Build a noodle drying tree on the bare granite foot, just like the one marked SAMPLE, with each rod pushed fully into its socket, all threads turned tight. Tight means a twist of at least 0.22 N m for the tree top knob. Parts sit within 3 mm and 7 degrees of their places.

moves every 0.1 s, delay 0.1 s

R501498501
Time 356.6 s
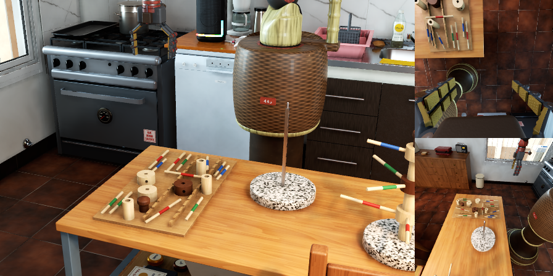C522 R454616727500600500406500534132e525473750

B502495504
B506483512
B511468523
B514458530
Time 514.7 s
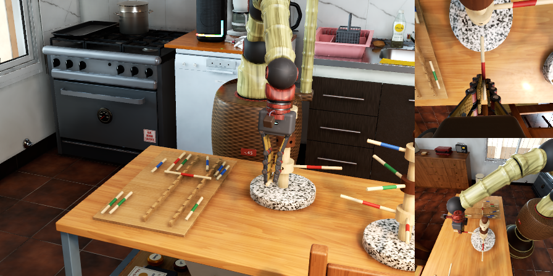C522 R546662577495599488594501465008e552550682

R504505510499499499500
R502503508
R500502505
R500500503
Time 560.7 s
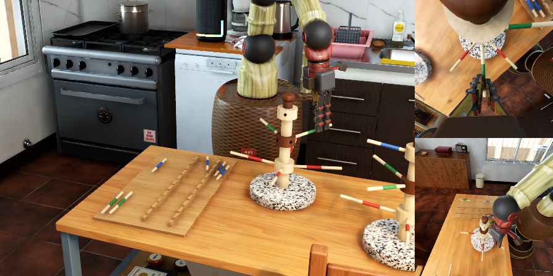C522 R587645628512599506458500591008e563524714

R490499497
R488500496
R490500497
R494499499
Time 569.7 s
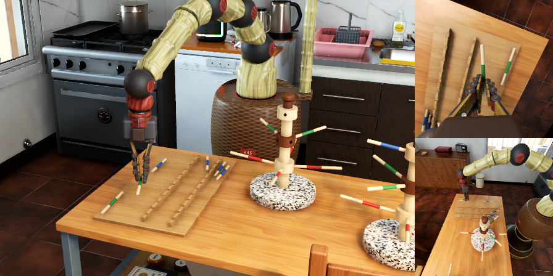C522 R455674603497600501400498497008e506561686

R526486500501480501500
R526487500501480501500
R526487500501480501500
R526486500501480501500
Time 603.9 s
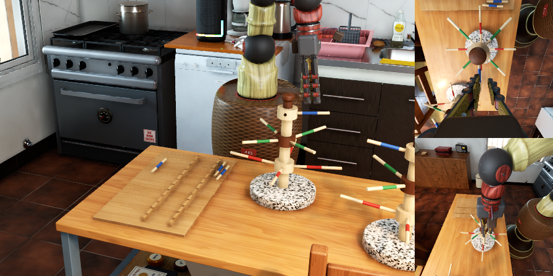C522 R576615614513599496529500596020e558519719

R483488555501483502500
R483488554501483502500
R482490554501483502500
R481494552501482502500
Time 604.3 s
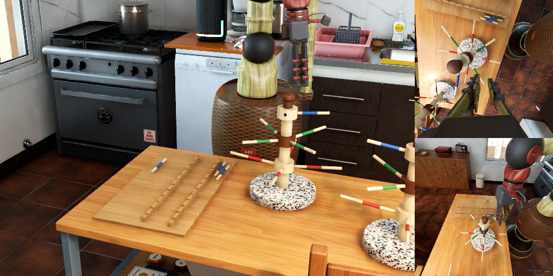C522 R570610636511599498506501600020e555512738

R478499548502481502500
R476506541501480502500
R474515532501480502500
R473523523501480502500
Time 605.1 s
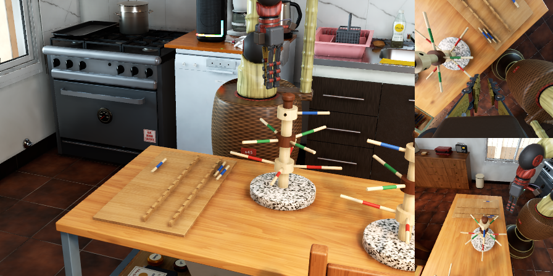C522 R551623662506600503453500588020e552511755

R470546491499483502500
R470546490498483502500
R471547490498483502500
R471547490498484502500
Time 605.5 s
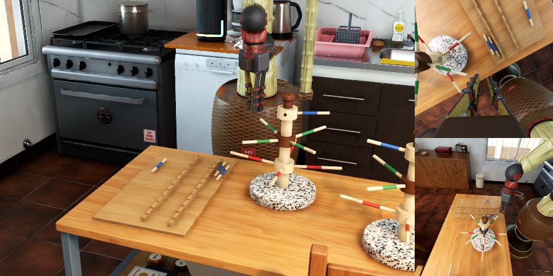C522 R538642659504600503432500574019e549515742

R471546490498484502500
R471546489497484502500
R471547490498483502500
R473545491498485502500
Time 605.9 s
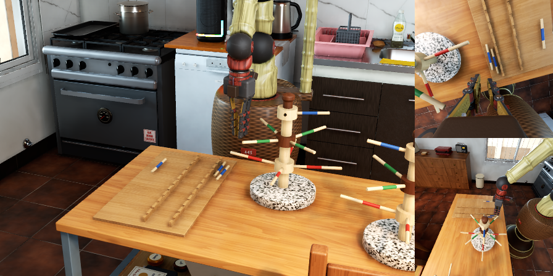C522 R527662654502600502417500556017e544522728

R478543492498488501500
R485534494498492501500
R493522498
R498510500
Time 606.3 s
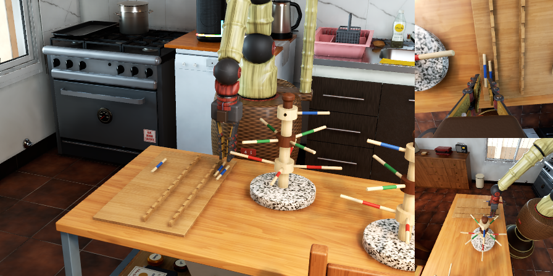C522 R518679651501600501409500541017e537531715

R501505502
R500502500
hold
R499499500
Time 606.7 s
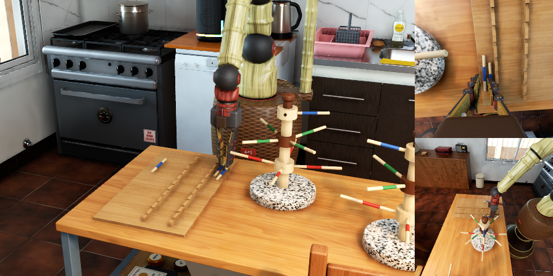C522 R517684651500600500408500539017e537532713

hold
hold
R503502501499500500500
R505506500
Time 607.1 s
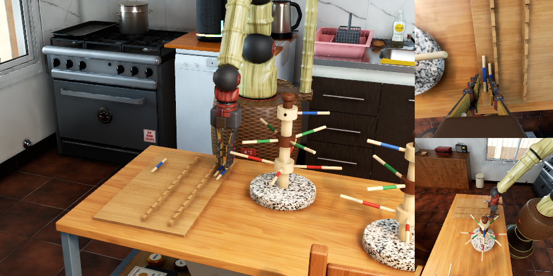C522 R517684651500600500408500539017e537532713

R505509500
R503508499
R501507500
R500506501
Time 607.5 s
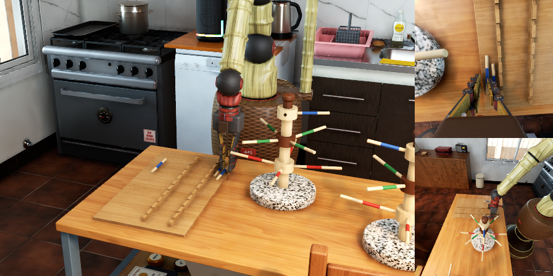C522 R519688650499600500408500539017e537534711

R502503501
R504501500
R506501499
R506501499
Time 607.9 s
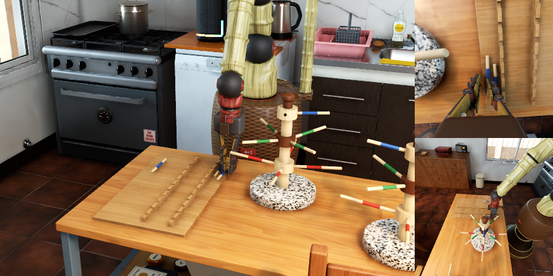C522 R520689650499600500408500539017e537535710

R506501499
R505501499
R503498500
R500495501
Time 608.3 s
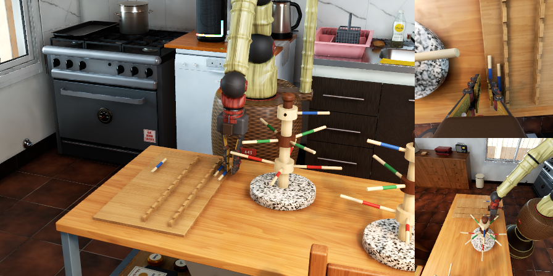C522 R522689649499600500408499539017e538535709

R496492503
R493491505
R491493506
R490496505
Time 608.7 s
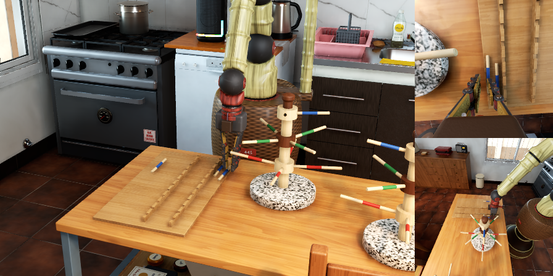C522 R521687649499600500408500539017e538534711

hold
R498498501
hold
hold
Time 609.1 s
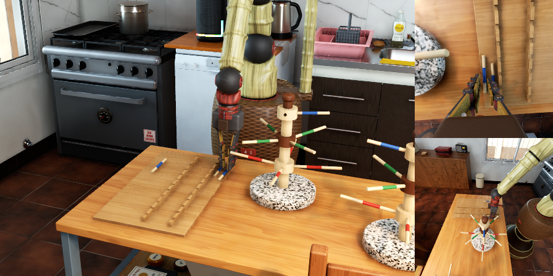C522 R519686650500600500408500539017e537533712

R499501501
R498505500
R499508500
R499509501
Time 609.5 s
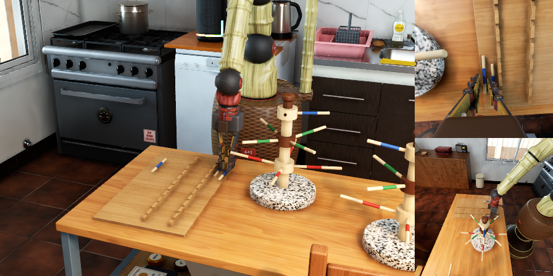C522 R518687650500600500408500539017e537534711

R500508502
R500506501
R500503501
hold
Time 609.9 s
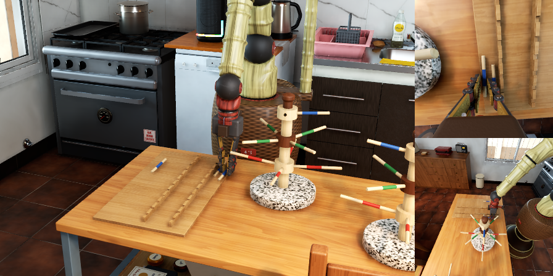C522 R518691650500600500408500539017e536536709

hold
R499501501500500499483
hold
hold
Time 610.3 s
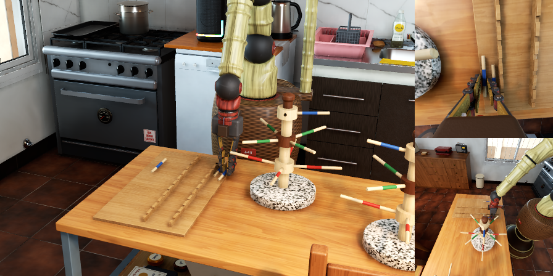C522 R518691650500600500408500539017e536536708

R500501501499500500500
hold
hold
hold
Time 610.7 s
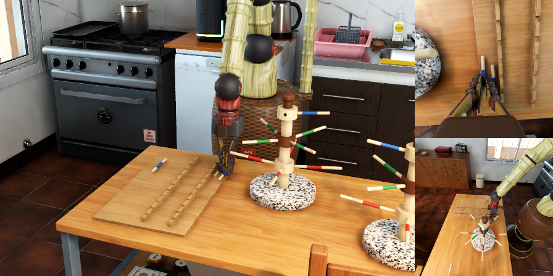C522 R518691650500600499408500539009e536536709

hold
hold
hold
R500499501
R500494501
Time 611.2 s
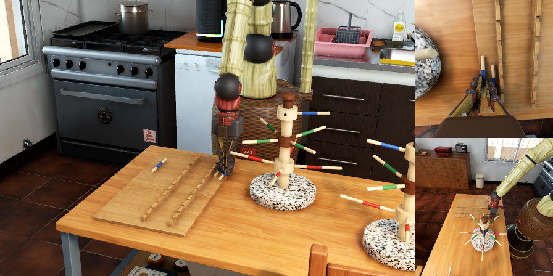C522 R518691650500600499408500539008e536536709

R500485501
R501470501
R503457501
R508449502502500499500
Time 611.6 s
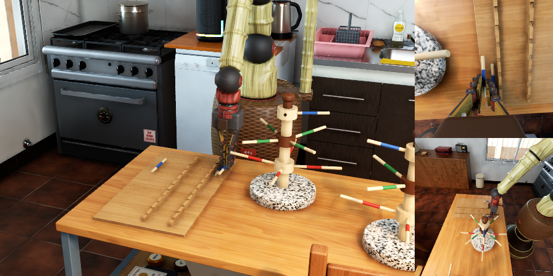C522 R519684650500600499408500539008e537533712

R513445502503499499500
R516444502503499499500
R517444502503499499500
R517444502
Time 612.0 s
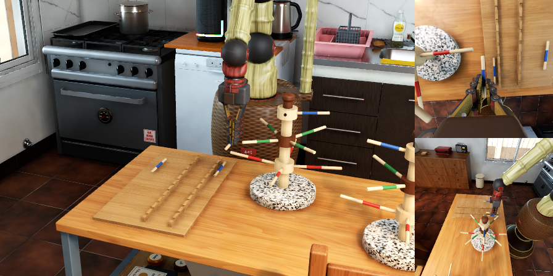C522 R524662651500600501408500539008e542523724

R516443502503499499500
R516443502503499498500
R517444501503499498500
R521447501503500498500
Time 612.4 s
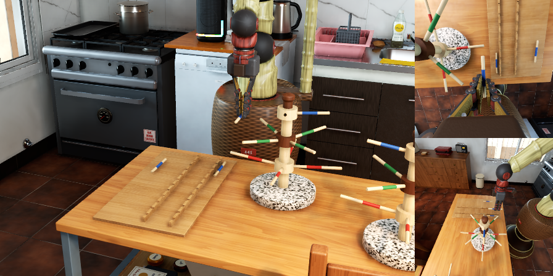C522 R531639651502600504407500537008e547516735

R528451500503499499500
R538461496503499499500
R547472493503499498500
R553487491504499498500
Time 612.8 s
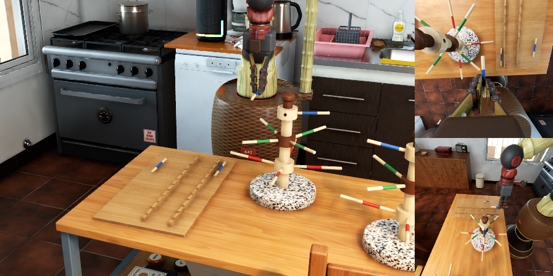C522 R544621650503600508407500536008e550512742

R554497490503499498500
R548503491
R539503492501500498500
R524504492
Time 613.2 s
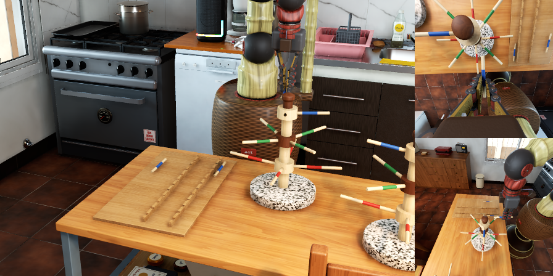C522 R565620645504599511406499535008e555513736

R510507490
R501507490
R497505493
R497503496
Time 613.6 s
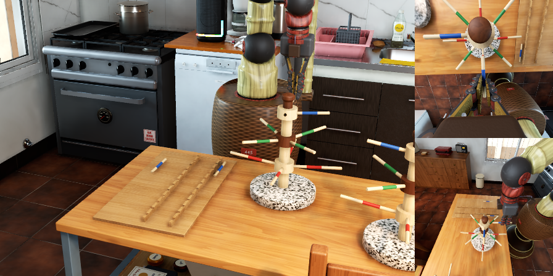C522 R569623641505599512406500535008e557515730

R499501498
hold
hold
hold
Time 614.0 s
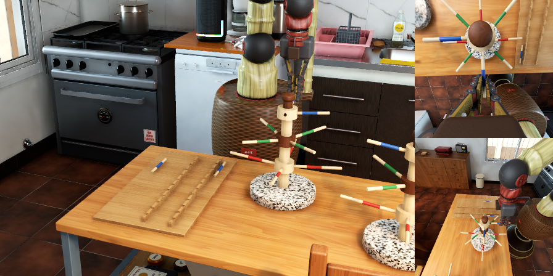C522 R569624640505599512406500535008e557516729

hold
R498498499501499500500
R497498496
R496499493
R496500493
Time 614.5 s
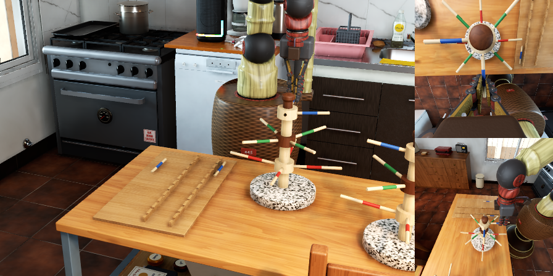C522 R569624638505599513406500535008e557516727

R496499493
R496499492
R495501490
R495500491
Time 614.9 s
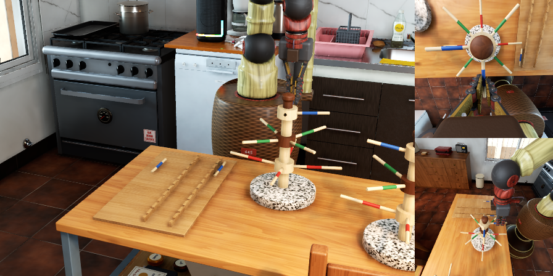C522 R567624635505599513406500535008e556518724

R497499496
hold
hold
R499499499499500500512
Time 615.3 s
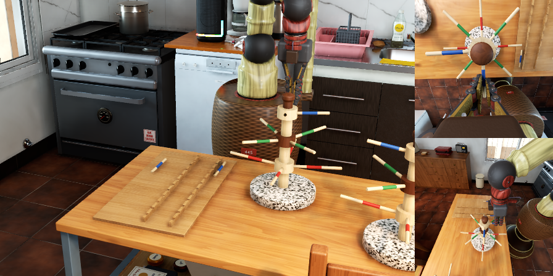C522 R566625633505599513406500535008e556519722

hold
hold
hold
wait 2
R499497503
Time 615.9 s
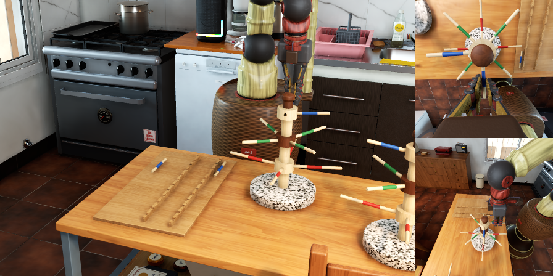C522 R566625632505599513406500535016e556519721

hold
R499494503
R500489502
R494485505
